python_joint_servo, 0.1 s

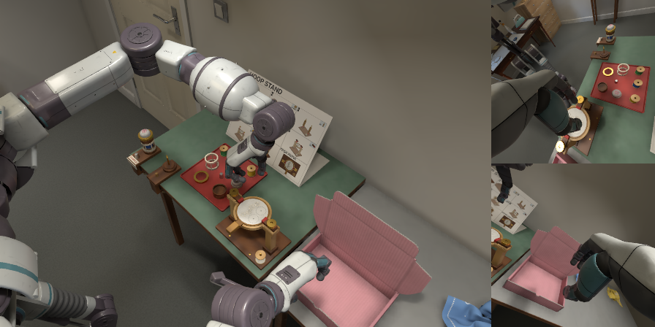R joints 69 78 -49 126 52 -48 34, 666 -324 323, 34 3 -94, 88 34 33, 56, tips 21 20 153, 30 96 155, 6 96 154. L joints 117 25 -101 87 111 -102 -135, 691 65 279, 25 -1 -97, 92 -31 24, 37, tips 22 -29 153, 33 -87 154, 9 -87 154. Torso joints 507. Base. Camera 430 -628 1164, 22 62 -75, 93 -36 -3
right.servo_j([1.204, 1.363, -0.850, 2.199, 0.904, -0.838, 0.598])
right.gripper.move(0.056)
right.move_thumb(0.021, 0.020, 0.153)
right.move_index(0.030, 0.096, 0.155)
right.move_middle(0.006, 0.096, 0.154)
left.servo_j([2.046, 0.428, -1.767, 1.521, 1.939, -1.778, -2.352])
left.gripper.move(0.037)
left.move_thumb(0.022, -0.029, 0.153)
left.move_index(0.033, -0.087, 0.154)
left.move_middle(0.009, -0.087, 0.154)
torso.move(0.507)
base.move(0.000, 0.000, 0.000)

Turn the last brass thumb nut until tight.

right.servo_j([1.202, 1.362, -0.852, 2.196, 0.904, -0.837, 0.596])
right.gripper.move(0.055)
right.move_thumb(0.022, 0.020, 0.153)
left.servo_j([2.046, 0.433, -1.768, 1.523, 1.937, -1.782, -2.354])
